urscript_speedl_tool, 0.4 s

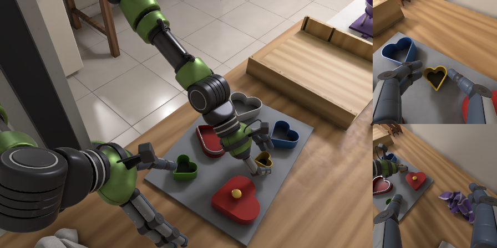R -22 479 236, 71 70 -2, 8 -11 -99, 126, tips 0 -75 146, 12 74 147, -12 74 147. L 207 662 444, 71 70 3, -10 14 -99, 48, tips 0 33 145, 12 -32 147, -12 -32 147. Camera 709, 0 77 64, 100 0 0

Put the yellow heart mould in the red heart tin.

speedl(in_tool([0.000, 0.000, 0.000, 0.00, 0.00, 0.00]), a=5) # right
rq_move(0) # right
set_thumb([0.000, 0.000, 0.000]) # right
set_index([0.000, 0.000, 0.000]) # right
set_middle([0.000, 0.000, 0.000]) # right
speedl(in_tool([0.000, 0.000, 0.000, 0.00, 0.00, 0.00]), a=5) # left
rq_move(175) # left
set_thumb([0.000, -0.010, 0.001]) # left
set_index([0.000, 0.007, 0.001]) # left
set_middle([0.000, 0.006, 0.001]) # left
